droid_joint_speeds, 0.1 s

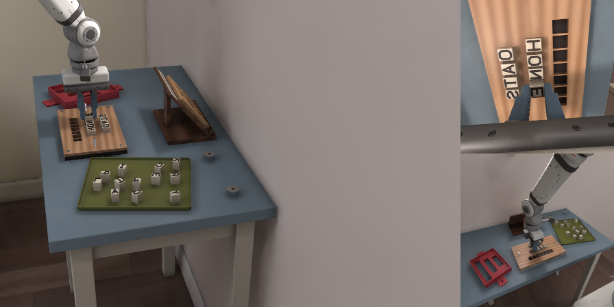R joints -26 25 119 0 35 115, 462 200 907, 0 0 -100, -100 -2 0, 19. Torso joints 496. Base. Camera 368 -1226 1596, 28 82 -49, 95 -30 5

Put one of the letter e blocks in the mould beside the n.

[0.02, 0.03, 0.02, 0.00, -0.06, -0.02, 0.92, 0.000, 0.000, 0.000, 0.00]
